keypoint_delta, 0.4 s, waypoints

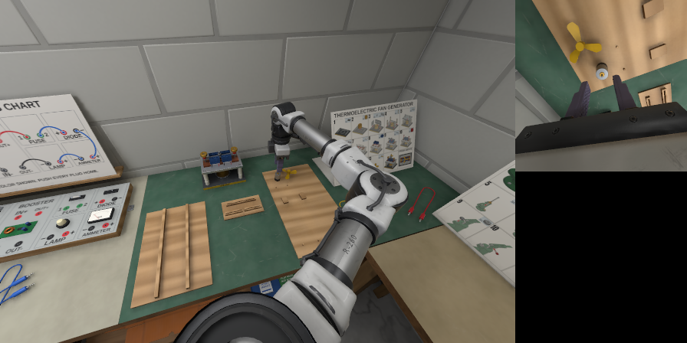R 84 510 573, 0 100 0, 10 0 -100, 38. Base. Camera 591, 0 69 72, 100 0 0

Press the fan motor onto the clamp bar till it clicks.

R500509499501501500500500500 B500500500
